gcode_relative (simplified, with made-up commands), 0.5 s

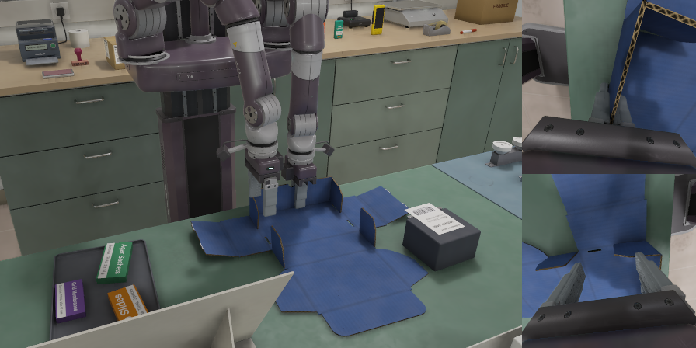R 432 -18 96, 1 1 -100, -100 4 -1, 82. L 356 121 18, 0 0 -100, 100 -5 0, 7. Base. Camera 1343 -424 689, -81 36 -46, 40 92 1

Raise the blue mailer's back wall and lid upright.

T1 G91 G1 X97.5 Y-6.2 Z0.4
T2 G91 G1 X0.4 Y-0.2 Z-0.1 A0.0 B0.0 C0.0 S4.7
